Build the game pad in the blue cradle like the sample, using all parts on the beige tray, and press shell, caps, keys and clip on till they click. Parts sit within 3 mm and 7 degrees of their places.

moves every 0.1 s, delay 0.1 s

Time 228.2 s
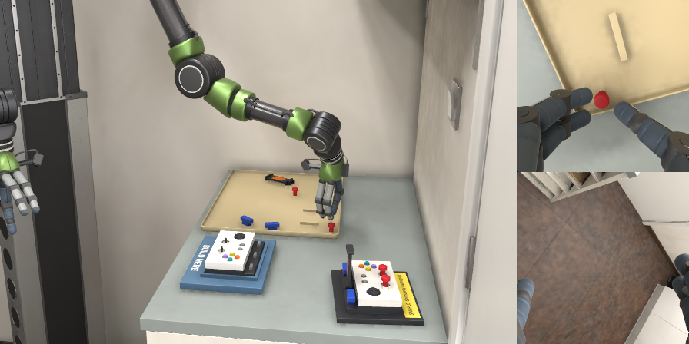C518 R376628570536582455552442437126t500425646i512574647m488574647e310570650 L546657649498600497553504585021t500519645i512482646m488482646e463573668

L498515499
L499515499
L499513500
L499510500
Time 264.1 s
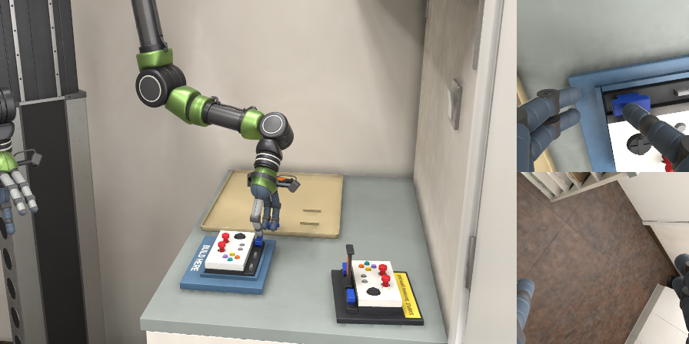C518 R375628570537581455551442437126t500425646i512574647m488574647e310570650 L503656620499600496460496408039t500527644i512472647m488472647e438581678

hold
L499509503t500507504
L499494502t500508504
L499484503504504498500
L499480504502513497500
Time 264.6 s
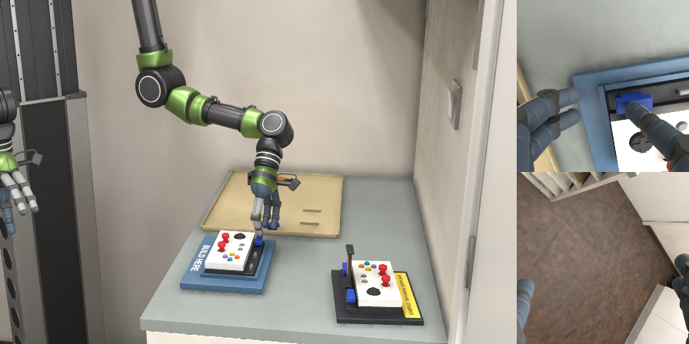C518 R376629570536582455552442437126t500425646i512574647m488574647e310570650 L504654621500600498459498409045t500534648i512472647m488472647e437581678

L500481508499523494500t500499499
L499487511498532492500t500496497
L499491513499538491500t500495497
L500494512500542489500
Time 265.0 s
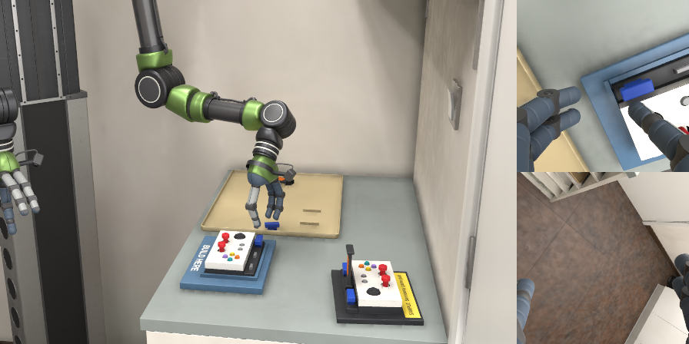C518 R376628570536582455552442437126t500425646i512574647m488574647e310570650 L504649623507600495432502427043t500531646i512472647m488472647e436581679

L502495512502543488500
L501497512503543488500
L501497512505543487500
L500498512506543487500
